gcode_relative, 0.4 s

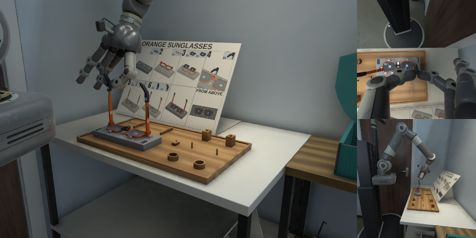R 450 -25 152, -35 19 -92, 38 92 5, 2, tips 0 -13 157, 30 99 175, 0 12 159, -30 95 176. Camera -272 -459 305, 91 29 -29, 31 -95 1

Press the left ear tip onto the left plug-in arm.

G91 G1 X0.2 Y-0.3 Z-1.6 A0.0 B0.0 C0.0 S0.0
